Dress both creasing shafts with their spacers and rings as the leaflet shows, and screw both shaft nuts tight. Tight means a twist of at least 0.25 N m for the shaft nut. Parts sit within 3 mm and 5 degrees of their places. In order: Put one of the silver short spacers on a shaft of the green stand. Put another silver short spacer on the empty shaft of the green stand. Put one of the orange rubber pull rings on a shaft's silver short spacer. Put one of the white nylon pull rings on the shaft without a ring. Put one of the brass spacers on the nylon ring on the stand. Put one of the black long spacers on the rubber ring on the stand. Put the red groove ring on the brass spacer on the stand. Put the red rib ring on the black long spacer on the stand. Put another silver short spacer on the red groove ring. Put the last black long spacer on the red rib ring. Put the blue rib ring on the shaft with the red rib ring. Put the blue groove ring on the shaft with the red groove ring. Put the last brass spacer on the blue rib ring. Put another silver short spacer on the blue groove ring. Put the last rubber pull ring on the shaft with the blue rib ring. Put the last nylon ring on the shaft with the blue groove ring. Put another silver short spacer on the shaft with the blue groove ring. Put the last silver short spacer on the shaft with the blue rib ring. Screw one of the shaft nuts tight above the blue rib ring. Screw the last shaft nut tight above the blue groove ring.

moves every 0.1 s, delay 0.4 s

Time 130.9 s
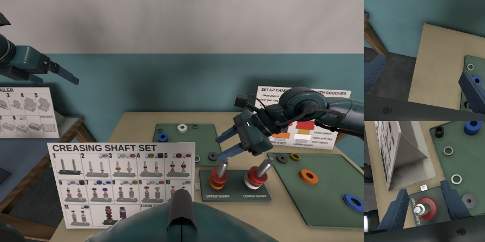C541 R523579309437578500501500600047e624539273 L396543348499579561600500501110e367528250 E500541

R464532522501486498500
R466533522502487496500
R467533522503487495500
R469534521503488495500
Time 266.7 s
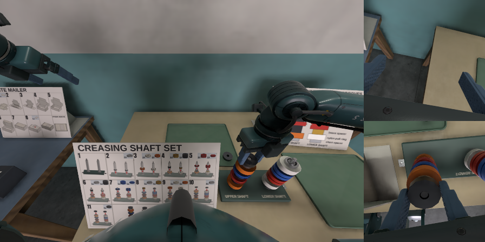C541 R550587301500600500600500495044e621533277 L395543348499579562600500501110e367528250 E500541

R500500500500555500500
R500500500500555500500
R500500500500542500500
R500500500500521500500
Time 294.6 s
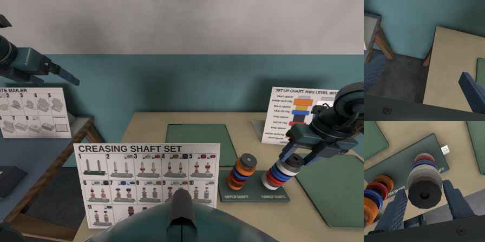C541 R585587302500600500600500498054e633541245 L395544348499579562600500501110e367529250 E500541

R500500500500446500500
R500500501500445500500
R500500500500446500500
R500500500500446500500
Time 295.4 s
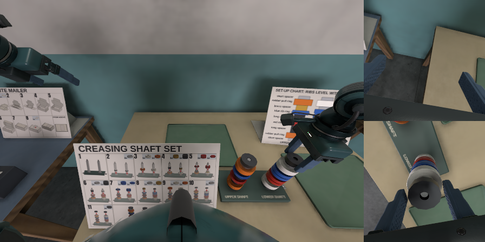C541 R585587302500600500496500600054e633541245 L395544348499579562600500501110e367529250 E500541

R500500500500445501500
R500500500500446500500
R500500500500445500500e500496500 Le501500500
R500500500500445500500
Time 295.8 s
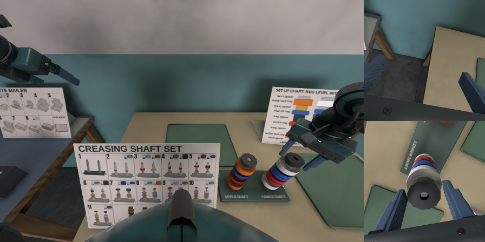C541 R585587302500600500424500565054e633541245 L395544348499579562600500501110e367529250 E500541

R500499500501449500500
R500500500500468500500
R500500500500488500500
hold
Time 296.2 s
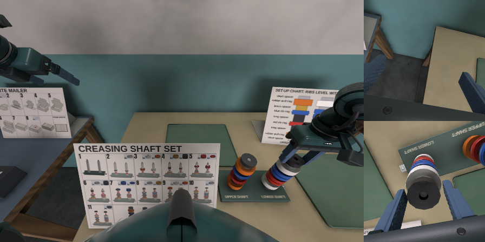C541 R585587302500600500401500488054e633541245 L396544348499579562600500501110e367529250 E500541

R500500500500501500480
hold
R500500500500500500500
hold
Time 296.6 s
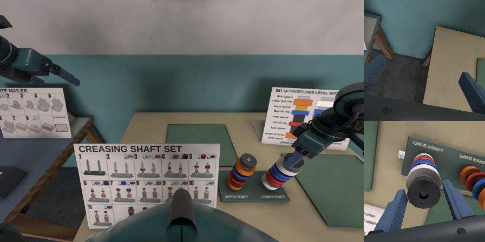C541 R585587302500600500413500451054e633541245 L395544348499579562600500501110e367529250 E500541

R499500500500504500500
R499500500500523500500
R499500500500543500500
R499500499500553500500
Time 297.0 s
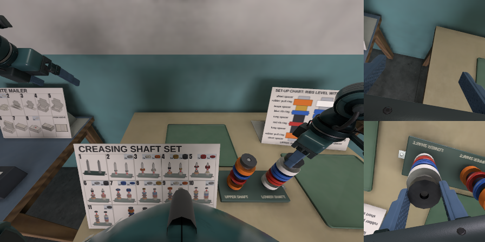C541 R585587302500600500413500452044e633541245 L395544348499579561600500501110e367529250 E500541

R499500499500555500500
R499500499500555500500
R499500500500555500500
R499500500500555500500
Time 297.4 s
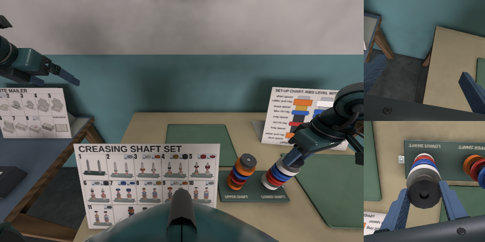C541 R585587302500600500400500493044e633541245 L395544348499579562600500501110e367529250 E500541

R499500500500555500500
R499500500500555500500
R499500500500555500500
R499500500500555500500
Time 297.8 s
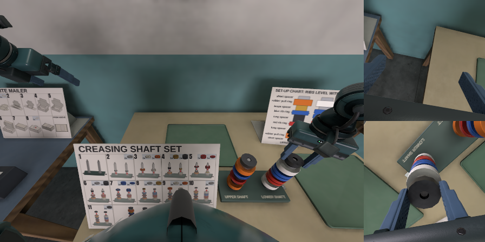C541 R585587302500600500427500568044e633541245 L395544348499579562600500501110e367529250 E500541

R499500500500556500500
R499500500500555500500
R499500500500554500500
R499500500500555500500
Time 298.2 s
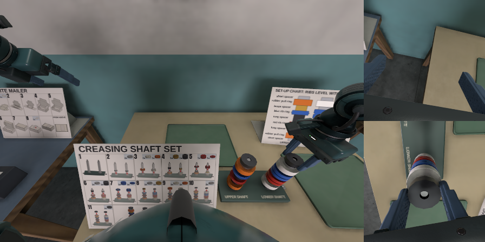C541 R585587302500600500500500600044e633541245 L395544348499579562600500501110e367529250 E500541

R499500500500555500500
R499500500500555500500
R499500500500555500500
R499500500500555500500
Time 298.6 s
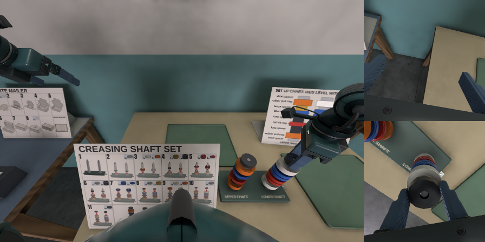C541 R585587302500600500573499568044e633541245 L395544348499579562600500501110e367529250 E500541

R499500500500555500500
R499500500500555500500
R499500500500555500500
R499500500500555500500
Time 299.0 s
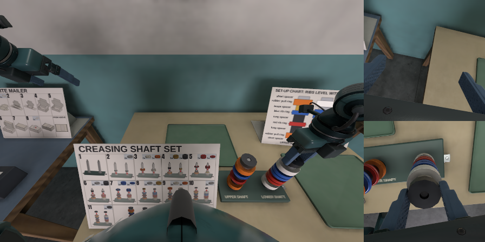C541 R585588302500600500600500493044e633542245 L395544348499579562600500501110e367529250 E500541

R499500500500555500500
R499500500500555500500
R499500500500555500500
R499500500500555500500
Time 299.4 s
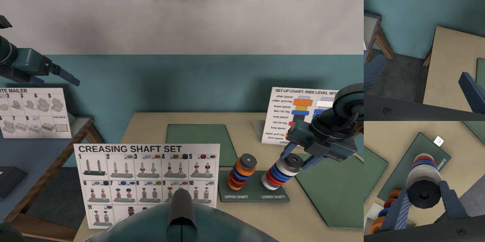C541 R585588302500600500563500422044e633542245 L395544348499579562600500501110e367529250 E500541

R499500500500551500500e500496499 Le501500500
R499500500500532500500
hold
R499500500500502500500
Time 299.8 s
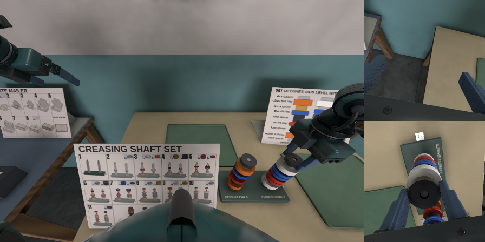C541 R585588302500600500486500401044e633542245 L395544348499579562600500501110e367529250 E500541

hold
hold
R499500500500500500514
R499500500500500500510
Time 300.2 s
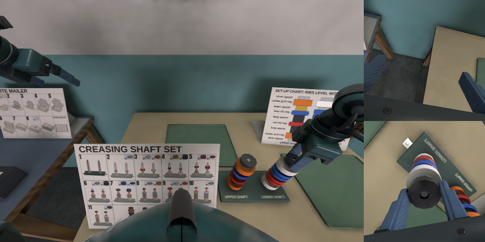C541 R585588302500600500449500414044e633541245 L395545348499579561600500501110e367529250 E500541

hold
hold
R501500500500496500500
R500500500500477500500
